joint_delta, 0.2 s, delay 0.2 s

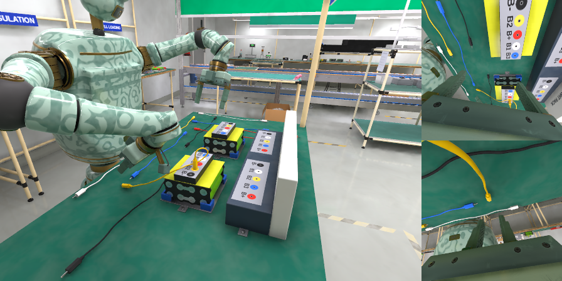R joints 100 49 -109 107 159 -114 96, 331 -230 85, -69 6 -72, -8 -100 0, 32. L joints 124 37 -111 102 147 -80 150, 475 104 211, -12 -34 -93, 95 -32 -1, 110. Torso joints 268. Base. Camera 752 -695 431, -29 86 -41, 95 32 1

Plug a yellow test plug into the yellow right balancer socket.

R472500499497476520489500
